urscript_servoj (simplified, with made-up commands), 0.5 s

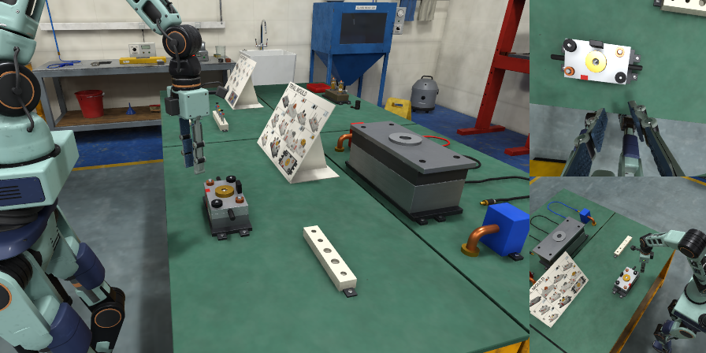R joints -45 23 -52 127 28 41 130, 397 -6 205, 0 0 -100, 39 -92 0, 41. Torso joints 430. Base. Camera 361 -831 552, 23 87 -43, 97 -25 0
servoj([-0.7871, 0.4040, -0.9141, 2.2248, 0.4861, 0.7230, 2.2740])
rq_move(178)
set_torso([0.430])
set_base([0.000, 0.000, 0.0000])

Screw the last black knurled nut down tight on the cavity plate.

halt
